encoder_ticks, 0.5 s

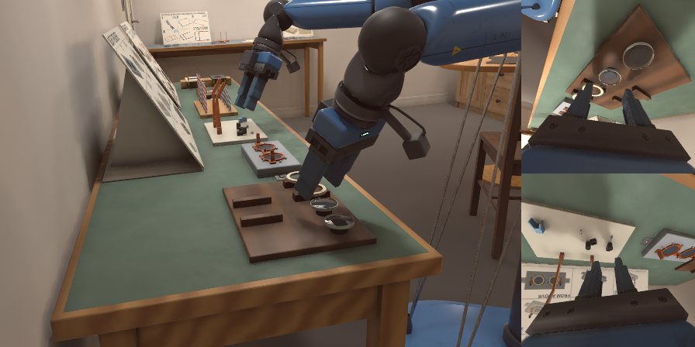R joints 25 3 86 24 -70 -55, 520 -327 83, 45 21 -87, -42 91 0, 26. L joints 4 4 81 26 -73 -69, 509 148 59, 24 -41 -88, 87 50 0, 54. Torso joints 815. Base. Camera 723 731 302, -20 -92 -35, -97 23 -4
2333,2084,3024,2322,1248,1428,26,2088,2096,2968,2345,1213,1266,54,815,0,0,2048

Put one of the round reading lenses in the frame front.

2333,2084,3024,2322,1248,1428,26,2089,2101,2925,2351,1247,1247,35,815,0,0,2048
